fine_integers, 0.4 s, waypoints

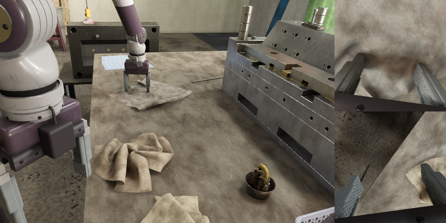R 413 16 936, 0 0 -100, 0 100 0, 94. L 56 666 773, 0 1 -100, -84 -54 0, 80. Camera 675 -126 1198, -45 76 -47, 85 52 4
41311,1566,93613,2,-31399,34,9400,5558,66586,77350,-27508,15062,70,7963

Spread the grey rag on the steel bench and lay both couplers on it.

41318,1572,93620,2,-31405,17,9400,5751,64799,77141,-24879,19095,93,7979
